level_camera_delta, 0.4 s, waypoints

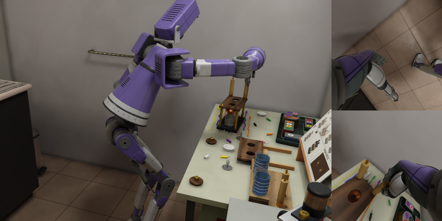R 527 499 1794, 1 100 -1, 16 1 99, 17, tips 15 29 124, 24 63 125, 6 60 124, -10 41 59. L -199 1027 1923, -25 59 -76, -7 -80 -60, 96, tips 15 12 123, 21 -106 124, 4 -106 125, -13 -107 122. Base. Camera 1512, 2 37 93, 100 -5 0

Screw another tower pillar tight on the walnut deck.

R499500502501585501484t502516495i499492497m499495497r500501498 L500500500 B500500500
